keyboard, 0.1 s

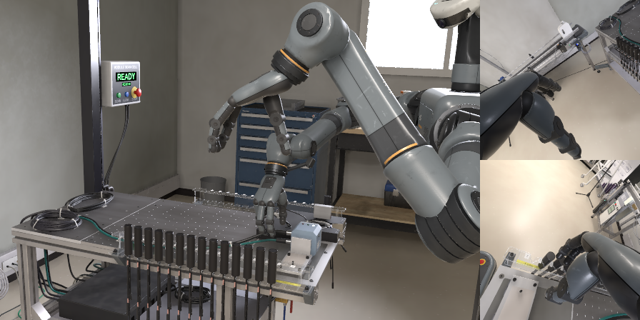R 112 455 1266, 17 98 8, -55 16 -82, 56, tips 17 10 124, 27 83 125, 6 83 124, -13 41 67. L 26 156 834, 0 100 0, 97 0 -23, 96, tips 17 13 122, 29 -106 123, 6 -107 125, -18 -107 121. Base. Camera 570, 1 21 98, 100 -3 0

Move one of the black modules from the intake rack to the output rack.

R> a1 f5 s13 k1 q4 j2
